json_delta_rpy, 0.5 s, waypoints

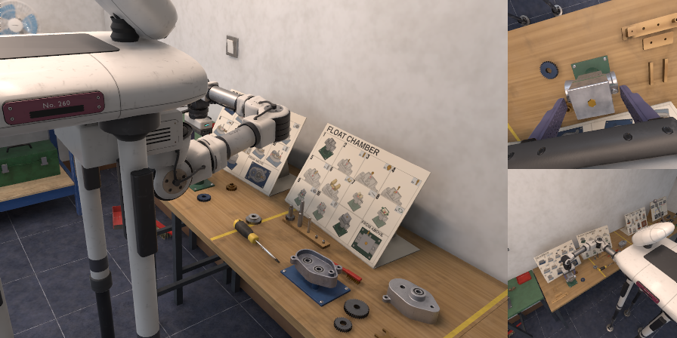R 566 403 136, 0 -1 -100, 1 100 -1, 84. Base. Camera -163 -848 753, 56 71 -43, 80 -60 6

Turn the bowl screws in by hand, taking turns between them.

{"arm": {"position": {"x": 0.6, "y": 0.0, "z": -7.1}}, "base": {"forward": 0.0, "left": -0.1, "turn_left": 0.0}}
